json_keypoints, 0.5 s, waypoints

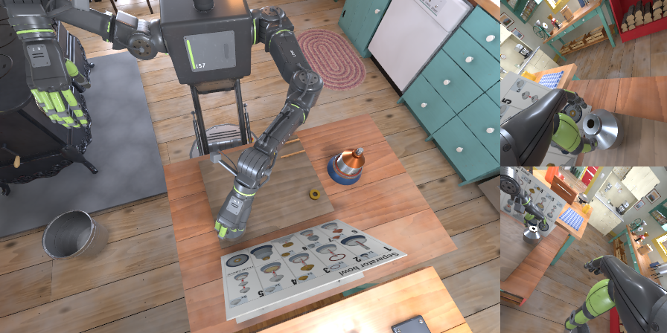R 369 -327 382, 0 0 -100, 100 0 0, 96, tips 15 -12 123, 21 106 124, 4 106 125, -13 107 122, -28 104 102. L 648 -32 129, 0 0 -100, -76 65 0, 60, tips 15 -9 124, 24 -85 126, 6 -85 125, -10 -40 66, -21 -39 59. Base. Camera 825 -18 827, -43 10 -90, 19 98 1
{"right": {"points": [369.3, -327.1, 502.1, 311.1, -326.7, 382.2, 427.1, -326.7, 381.9], "thumb": [14.9, -12.0, 123.1], "index": [21.1, 105.6, 124.2], "middle": [3.9, 106.3, 125.3], "ring": [-12.5, 106.7, 121.6], "little": [-28.2, 104.4, 102.2]}, "left": {"points": [647.7, -32.0, 249.2, 617.7, -5.8, 129.1, 678.8, -58.0, 129.3], "thumb": [15.2, -9.3, 124.4], "index": [23.6, -84.6, 125.7], "middle": [6.4, -84.6, 125.3], "ring": [-9.8, -40.0, 65.7], "little": [-20.7, -38.7, 59.5]}, "base": [0.0, 0.0, 0.000]}

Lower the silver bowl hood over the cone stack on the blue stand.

{"right": {"points": [369.3, -326.8, 502.1, 311.0, -326.5, 382.2, 427.0, -326.5, 382.0]}, "left": {"points": [647.3, -31.2, 243.8, 619.6, -7.2, 123.7, 675.8, -55.1, 123.9], "thumb": [15.2, -14.3, 124.4], "index": [23.6, -80.6, 125.7], "middle": [6.3, -79.6, 125.2], "ring": [-9.6, -40.6, 65.3], "little": [-20.4, -38.7, 59.6]}, "base": [0.0, 0.1, 0.000]}
